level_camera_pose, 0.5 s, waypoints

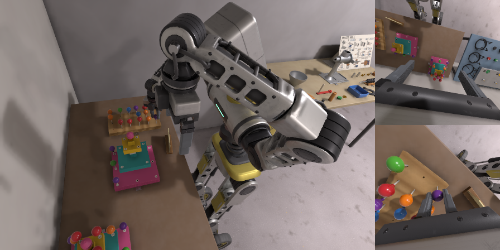R -111 881 925, 7 100 -4, 93 -8 -36, 26. L 6 356 337, 0 100 0, 30 0 -96, 110. Base. Camera 962, 6 71 70, 100 -9 0
R472720481507600496593492464026 L502589334500600500530500404110 B500500500

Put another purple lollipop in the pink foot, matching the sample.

R471706471507600496593492465023
